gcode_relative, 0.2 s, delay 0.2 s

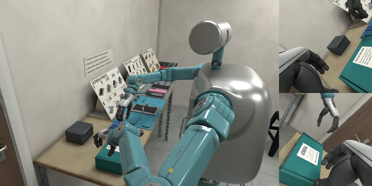R 467 -37 163, 3 14 -99, 23 96 14, 36, tips 15 22 125, 21 72 125, 4 73 126. L 452 212 154, 24 -10 -97, -90 35 -26, 50, tips 15 -14 124, 21 -79 126, 4 -79 125. Base. Camera 109 790 702, 29 -87 -39, -95 -33 3

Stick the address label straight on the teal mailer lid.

M2
